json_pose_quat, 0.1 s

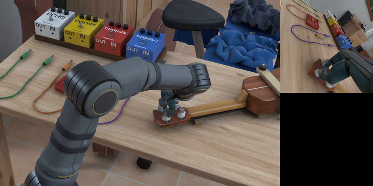R 485 6 77, -1 -1 -100, 53 85 -1, 3, tips 12 27 104, 14 49 105, 6 37 55. Base. Camera -300 -484 878, 62 47 -63, 63 -77 5
{"arm": {"position": [0.485, 0.006, 0.077], "rotation": [0.003, -0.273, -0.962, 0.003], "gripper": 0.003, "thumb": [0.012, 0.027, 0.104], "index": [0.014, 0.049, 0.105], "middle": [0.006, 0.037, 0.055]}, "base": [0.000, 0.000, 0.000]}

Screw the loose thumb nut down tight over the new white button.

{"arm": {"position": [0.484, 0.006, 0.078], "rotation": [-0.001, -0.543, -0.840, 0.002], "gripper": 0.000, "thumb": [0.014, 0.037, 0.101], "index": [0.015, 0.039, 0.102], "middle": [0.006, 0.037, 0.053]}}
